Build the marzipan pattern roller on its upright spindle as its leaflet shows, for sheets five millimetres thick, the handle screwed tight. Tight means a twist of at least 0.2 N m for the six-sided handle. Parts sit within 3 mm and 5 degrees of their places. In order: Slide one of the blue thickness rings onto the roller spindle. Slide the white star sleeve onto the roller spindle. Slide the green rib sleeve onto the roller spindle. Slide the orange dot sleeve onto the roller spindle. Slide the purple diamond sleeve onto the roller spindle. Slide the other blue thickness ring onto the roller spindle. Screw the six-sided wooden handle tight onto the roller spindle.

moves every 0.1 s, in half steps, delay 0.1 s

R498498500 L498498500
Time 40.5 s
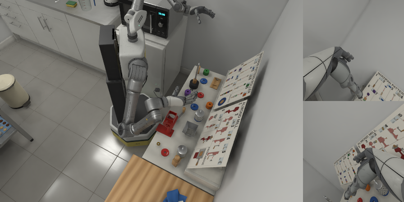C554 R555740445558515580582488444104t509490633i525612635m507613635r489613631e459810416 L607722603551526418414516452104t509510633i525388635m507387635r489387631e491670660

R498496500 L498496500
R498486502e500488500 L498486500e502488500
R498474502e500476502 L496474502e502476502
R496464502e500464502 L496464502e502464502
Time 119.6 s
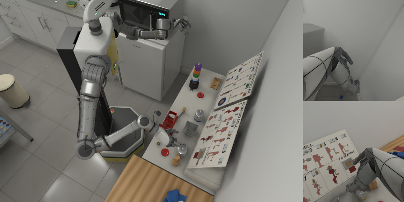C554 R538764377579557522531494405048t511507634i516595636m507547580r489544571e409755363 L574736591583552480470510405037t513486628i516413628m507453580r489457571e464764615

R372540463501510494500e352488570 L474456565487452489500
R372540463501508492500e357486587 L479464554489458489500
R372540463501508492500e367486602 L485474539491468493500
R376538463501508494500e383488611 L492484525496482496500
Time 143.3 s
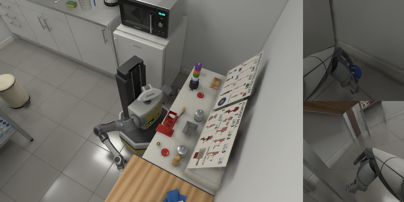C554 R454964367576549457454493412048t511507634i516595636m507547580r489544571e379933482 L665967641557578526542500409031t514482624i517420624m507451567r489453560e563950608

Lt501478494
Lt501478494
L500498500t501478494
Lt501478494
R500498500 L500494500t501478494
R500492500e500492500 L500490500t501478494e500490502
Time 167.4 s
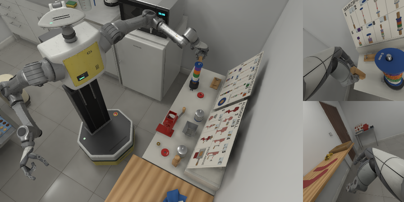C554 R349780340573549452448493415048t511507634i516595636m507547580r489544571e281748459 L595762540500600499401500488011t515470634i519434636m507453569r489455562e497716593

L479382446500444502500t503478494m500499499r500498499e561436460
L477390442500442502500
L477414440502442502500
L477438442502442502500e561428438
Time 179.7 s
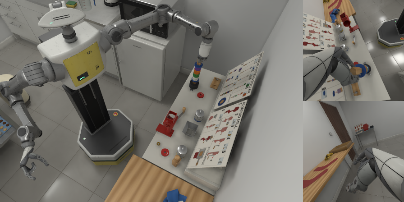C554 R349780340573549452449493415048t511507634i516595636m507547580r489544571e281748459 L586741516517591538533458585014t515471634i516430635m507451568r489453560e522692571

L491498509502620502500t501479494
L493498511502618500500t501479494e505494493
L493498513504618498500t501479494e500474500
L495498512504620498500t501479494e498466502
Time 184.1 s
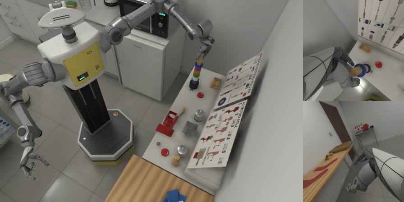C554 R349780340573549452449493415048t511507634i516595636m507547580r489544571e281748459 L587741517470590470435457437028t514480634i516418635m507453580r489457571e517675575

L492498503502428500500
L494498501500458500500
L496498498500484502500
hold
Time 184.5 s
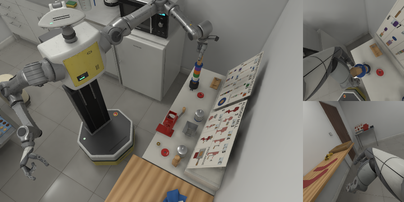C554 R349780340573549452449493415048t511507634i516595636m507547580r489544571e281748459 L587741517486591460468458415028t514480634i516418635m507453580r489457571e518676574

L498498500
L498496500t500499500i500502500
Lt501495500i500505500
hold
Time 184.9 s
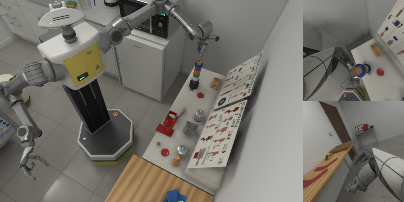C554 R349780340573549452449493415048t511507634i516595636m507547580r489544571e281748459 L587741517485591460469458415027t514480634i516419635m507453580r489457571e518677574

Lt501496500i500505500
Lt501497500i500505500
Lt501497500i500505500
Lt501497500i500505500
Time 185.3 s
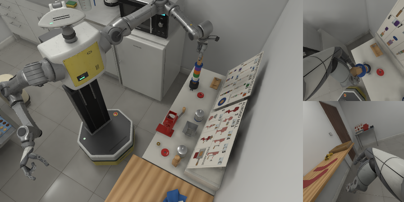C554 R349780340573549452449493415048t511507634i516595636m507547580r489544571e281748459 L587741517485591460469458415019t514474634i516426635m507453580r489457571e518677574

Lt501496500i500505500
Lt499500500i500501500
Lt500492499i501508498m500500499r500500499
L498498500500504500500t501484496i502516495m500500496r500500497
L500498500500522500500t502478494i503521493
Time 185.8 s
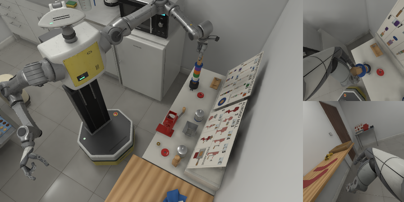C554 R349780340573549452449493415048t511507634i516595636m507547580r489544571e281748459 L587741517485591461469458415015t515473634i516429635m507453579r489457570e518677574

L500498498500546498500t501480494m500500496r500500497
L501498494498576498500t502479494i504521493m500500497r500500497
L503498492498602500500t502480494m500500497r500500497
L503498492498614500500t501480494m500500497r500500497
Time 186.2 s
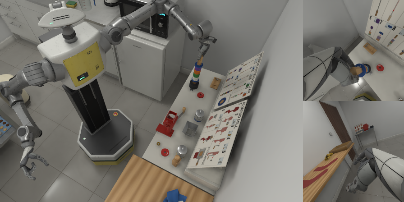C554 R349780340573549452449493415048t511507634i516595636m507547580r489544571e281748459 L587741517470591470437458435013t515471634i517429635m507453574r489456566e518676575

L501498490498618500500t501480494m500500497r500499497
L499498488498618500500t501480494i502522493m500500497r500499497
L497498488498618500500t501480494m500500497
L493498491498618500500t501480494m500499497r500499498e506508495
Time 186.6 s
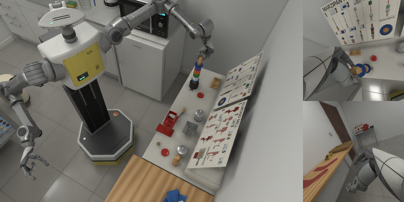C554 R349780340573549452449493415048t511507634i516595636m507547580r489544571e281748459 L587741516458591503409458505013t515471634i516429635m507453570r489456562e518676575

L491498491500616502500t502480494e509512491
L489498493500616502500t501480494m500499499r500499499e513520489
L487498493500616502500t501480494r500499499
L486498497500618502500t501480494
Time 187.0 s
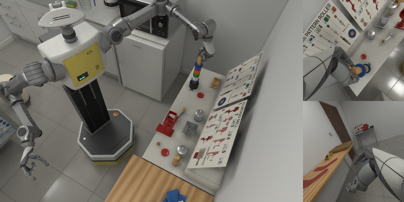C554 R349780340573549452449493415048t511507634i516595636m507547580r489544571e281748459 L587741516475591533444458572014t515471634i516430635m507452568r489454561e519679573

L486498499500618502500t501480494
L486498501502618500500t501480494
L486498503502618500500t501480494
L486498505502618502500t501480494
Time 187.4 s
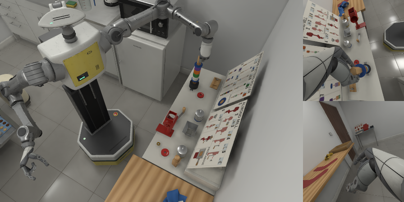C554 R349780340573549452449493415048t511507634i516595636m507547580r489544571e281748459 L586741516509591541518458589014t515471634i516430635m507452568r489454560e521683571

L489498507502618502500t501480494
L491498509502616500500t501480494
L493498511502616500500t501480494
L495498510504616500500t501480494
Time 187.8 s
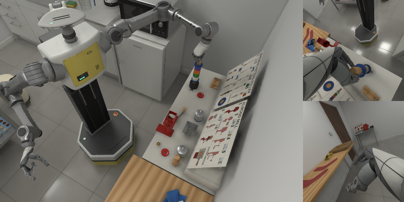C554 R349780340573549452449493415048t511507634i516595636m507547580r489544571e281748459 L585741516537591519579458545014t515471634i516430635m507452568r489454560e523687570

L497498510502616498500t501480494
L499498510502616498500t501480494e496490504
L501498512502614498500t501480494
L503498508502598498500t501480494
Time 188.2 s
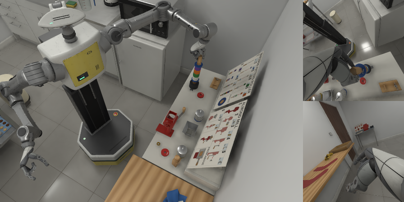C554 R349780340573549452449493415048t511507634i516595636m507547580r489544571e281748459 L585741517539591485586458470014t515471634i516430635m507452568r489454560e523687570

L503498506502574498500t501480494
L500498502500542498500t501480494
Lt500480494
Lt500480494
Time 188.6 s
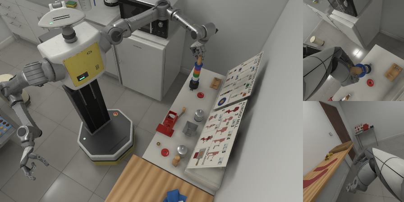C554 R349780340573549452449493415048t511507634i516595636m507547580r489544571e281748459 L585741517529591470564458435014t515471634i516430635m507452568r489454560e522685571

Lt500480494
Lt500485496i503516495
Lt500495499i501506499
L498496500t500501500i500499500
hold
L498496500500498498500
L496498498500488500500t500500499i500499500
